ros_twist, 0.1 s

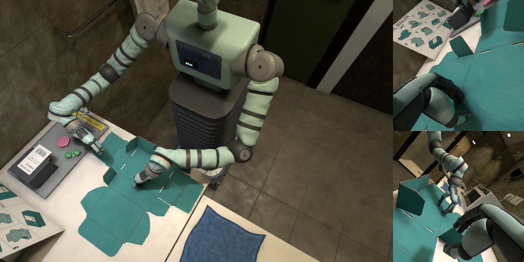R 524 -227 919, 9 34 -93, 22 91 35, 30, tips 13 18 104, 17 61 105, 4 61 105. L 528 -15 835, 0 -1 -100, -81 58 -1, 24, tips 12 -23 104, 18 -59 105, 3 -60 105. Base. Camera 656 327 1757, -42 -26 -87, -50 87 -2

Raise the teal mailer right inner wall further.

right_twist: {linear: {x: -0.098, y: -0.153, z: -0.083}, angular: {x: 0.37, y: -0.08, z: -0.05}}
right_gripper: {position: 0.031}
right_thumb: {thumb_x: 0.000, thumb_y: 0.000, thumb_z: 0.000}
right_index: {index_x: 0.000, index_y: 0.000, index_z: 0.000}
right_middle: {middle_x: 0.000, middle_y: 0.000, middle_z: 0.000}
left_twist: {linear: {x: 0.000, y: 0.000, z: 0.000}, angular: {x: 0.00, y: 0.00, z: 0.00}}
left_gripper: {position: 0.033}
left_thumb: {thumb_x: 0.001, thumb_y: 0.012, thumb_z: 0.000}
left_index: {index_x: 0.000, index_y: 0.000, index_z: 0.000}
left_middle: {middle_x: 0.000, middle_y: 0.000, middle_z: 0.000}
cmd_vel: {linear: {x: 0.000, y: 0.000}, angular: {z: 0.00}}
